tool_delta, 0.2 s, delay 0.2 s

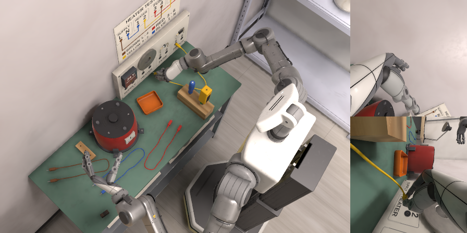R 5 1679 973, -73 59 34, -47 -7 -88, 0, tips 17 39 134, 17 61 135, 7 48 68, -11 46 60. L -189 1308 410, 0 -15 99, 100 -3 -1, 104, tips 9 10 133, 25 -112 135, 7 -113 135, -11 -113 131. Base. Camera 1755, 5 92 40, 100 -6 0

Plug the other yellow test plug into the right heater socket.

R492499495522497513500t505539478i509461476m500499500 L500500500500500500500
